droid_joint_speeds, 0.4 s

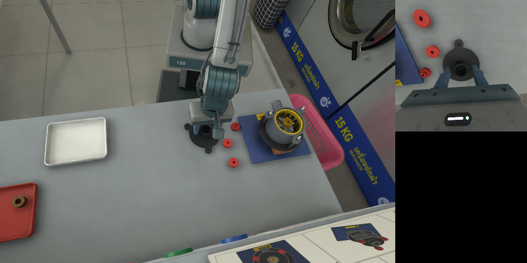R joints -15 24 -13 113 8 45 -16, 511 36 853, -1 1 -100, 23 -97 -1, 52. Torso joints 416. Camera 844 -38 1463, -46 7 -88, -6 99 11

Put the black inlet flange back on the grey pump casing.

[0.01, 0.04, 0.01, 0.01, 0.01, -0.05, -0.01, 0.53, 0.000]
